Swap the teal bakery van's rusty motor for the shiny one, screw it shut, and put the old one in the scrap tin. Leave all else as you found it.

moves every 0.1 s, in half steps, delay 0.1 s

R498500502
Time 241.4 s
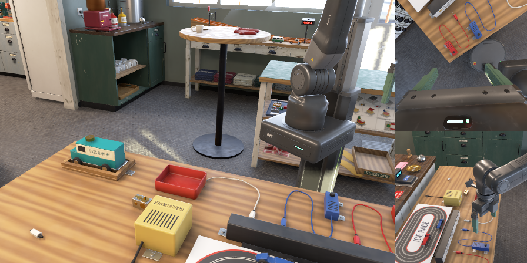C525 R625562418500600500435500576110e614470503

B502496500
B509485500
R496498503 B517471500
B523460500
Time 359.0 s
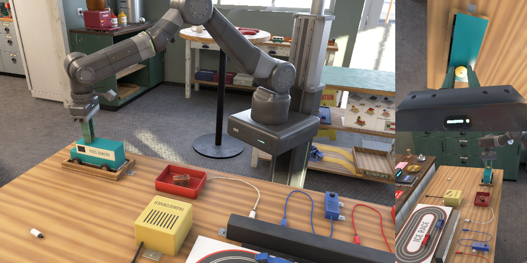C525 R417613471500600500495500400025e496514496

R502500500500560502500
R504502500500598500500
R504502500500612500500
R504502500500614500500
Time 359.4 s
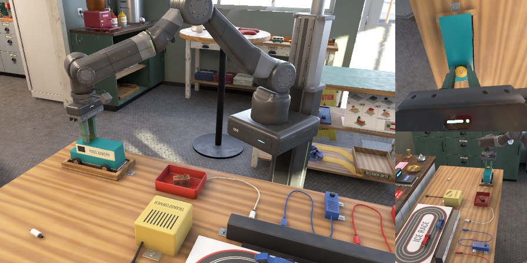C525 R417613471500600500455500410025e496514496

R504502500500616500500
R504502500500616500500
R504502500500616500500
R502502500500616500500
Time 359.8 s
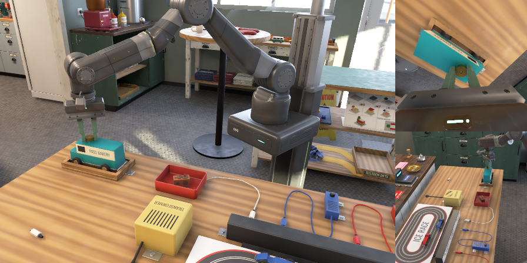C525 R417613471500600500403500477025e496514496

R502502500500616500500
R502502500500616500500
R504502500500614500500
R504502500500614500500
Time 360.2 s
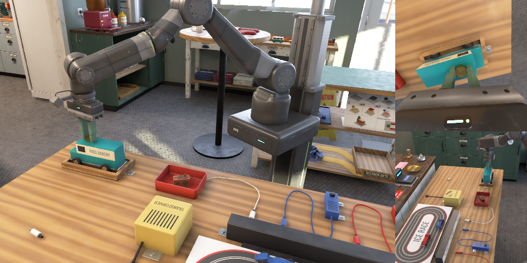C525 R417613471500600500421500561025e496514496

R502502500500616500500
R502502500500616500500
R502502500500616500500
R504502500500616500500
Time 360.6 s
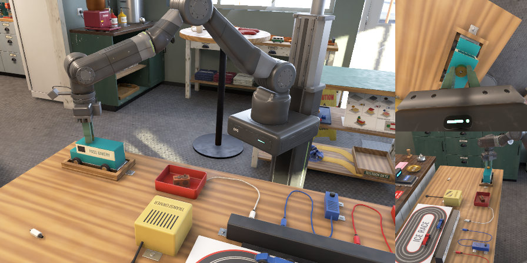C525 R417614471500600500496500600025e496514496

R504502500500616500500
R502502500500616500500
R502502500500616500500
R504502500500616500500
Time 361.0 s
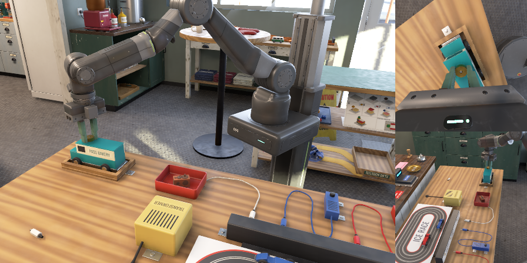C525 R417614471500600500575500566025e496514496

R504502500500616500500
R502502500500616500500
R502502500500618500500
R502502500500606500500
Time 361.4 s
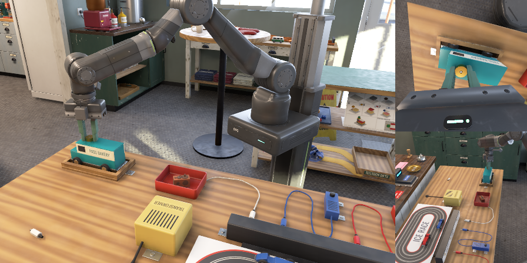C525 R417614471500600500599500486025e496514496

R502502502500562500500
hold
hold
R502502500500502500533
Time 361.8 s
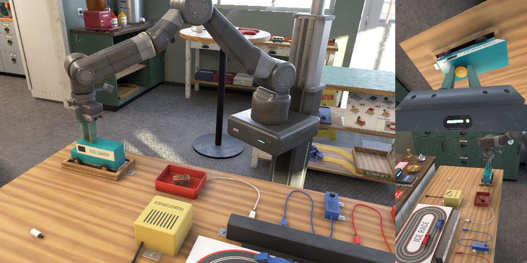C525 R417614471500600500581500441027e496514496

hold
hold
hold
hold
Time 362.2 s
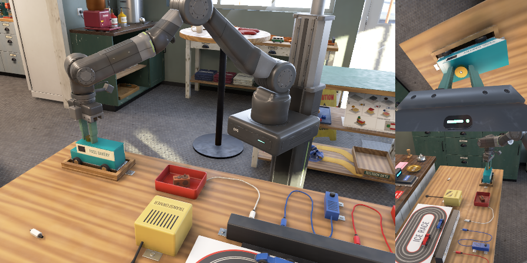C525 R417614471500600500580500440045e496514496

hold
R502498502
R502484502
R502460500500498502500
R504434500497480512500
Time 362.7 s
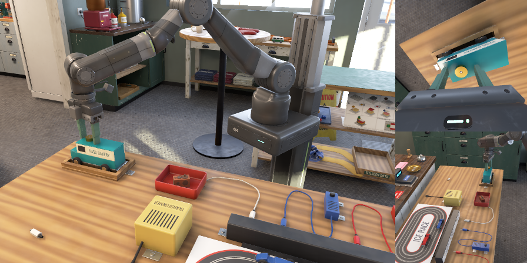C525 R417613471500600500580500440060e497513497

R510418503493454523500
R517418508492438533500
R525430511495430542500
R537442514501432544500
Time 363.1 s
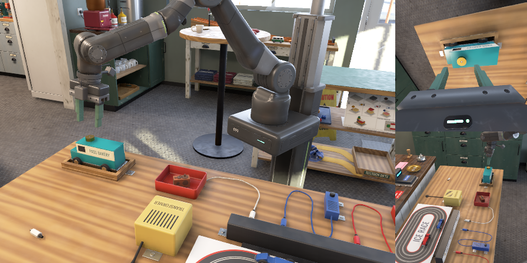C525 R419597472485599493593512466060e507499502

R546446518505436543500
R544454517508450535500
R537466514507468523500
R523480509503482512500
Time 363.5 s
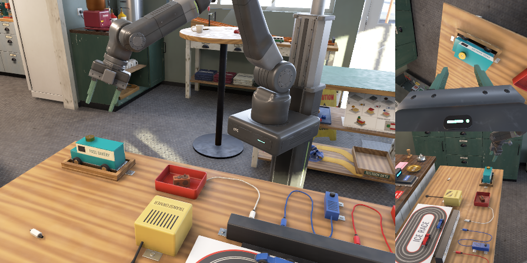C525 R427586476461590483590542511060e525483510

R510492503
R504498502500500500500
hold
R502498500
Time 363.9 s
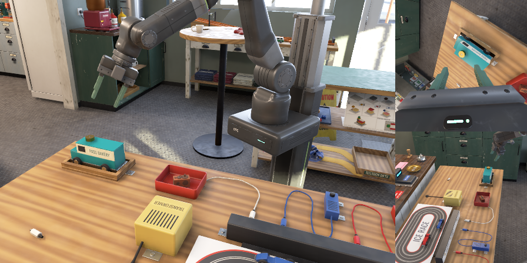C525 R430583477457588481587546519060e529481512

hold
hold
hold
hold
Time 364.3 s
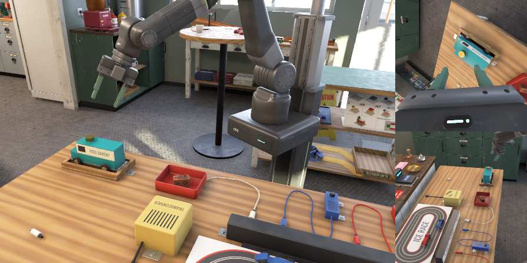C525 R430583477457588481587546519060e529481512

hold
hold
hold
hold
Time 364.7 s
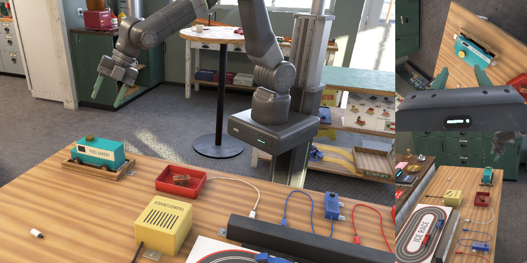C525 R430583477457588481587546519060e529481512

done
